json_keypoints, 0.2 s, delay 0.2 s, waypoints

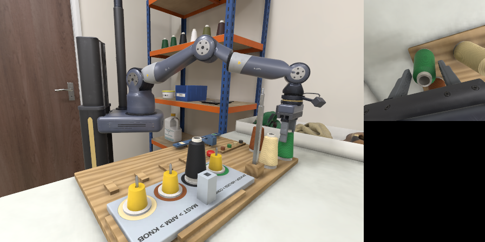R 615 -372 101, 0 0 -100, -83 -56 0, 60. Base. Camera 150 -935 284, 13 97 -21, 99 -13 2
{"arm": {"points": [614.8, -372.4, 220.8, 647.8, -349.7, 100.9, 581.5, -394.1, 100.8]}, "base": [0.0, 0.0, 0.000]}

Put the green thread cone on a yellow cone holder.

{"arm": {"points": [614.6, -371.5, 221.7, 639.5, -355.2, 101.7, 589.8, -388.4, 101.8]}, "base": [0.8, -0.4, 0.000]}
